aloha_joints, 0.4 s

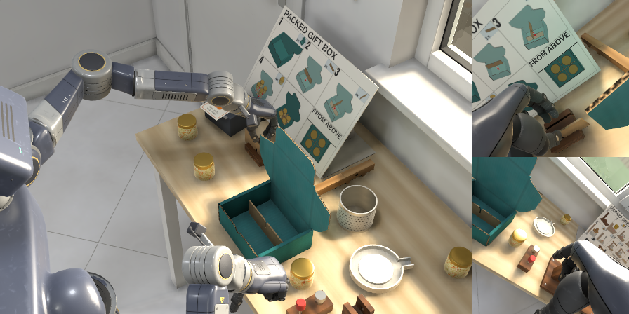R joints 67 74 -62 128 63 -99 47, 411 -236 1013, 0 0 -100, 100 0 0, 72, tips 15 -12 123, 16 105 124, 6 44 74, -10 40 67, -22 39 60. L joints 31 89 -103 55 78 -46 33, 705 231 890, 0 0 -100, -100 -1 0, 18, tips 15 -30 125, 24 -64 126, 6 -64 126, -9 -40 66, -21 -39 59. Torso joints 537. Base. Camera 60 -774 2104, 33 59 -74, 86 -50 -1
[0.540, 1.559, -1.793, 0.956, 1.355, -0.808, 0.577, 0.19, 0.015, -0.030, 0.125, 0.024, -0.064, 0.126, 0.006, -0.064, 0.126, -0.009, -0.040, 0.066, -0.021, -0.039, 0.059, 1.163, 1.289, -1.083, 2.231, 1.092, -1.721, 0.821, 0.75, 0.015, -0.012, 0.123, 0.016, 0.105, 0.124, 0.006, 0.044, 0.074, -0.010, 0.040, 0.067, -0.022, 0.039, 0.060, 0.537, 0.000, 0.000, 0.000]

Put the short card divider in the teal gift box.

[0.578, 1.560, -1.790, 1.045, 1.338, -0.789, 0.558, 0.19, 0.015, -0.031, 0.124, 0.024, -0.064, 0.126, 0.006, -0.064, 0.126, -0.009, -0.040, 0.066, -0.021, -0.039, 0.059, 1.162, 1.288, -1.084, 2.229, 1.091, -1.720, 0.820, 0.75, 0.015, -0.012, 0.123, 0.016, 0.106, 0.124, 0.006, 0.044, 0.074, -0.010, 0.040, 0.067, -0.021, 0.039, 0.060, 0.537, 0.000, 0.000, 0.000]
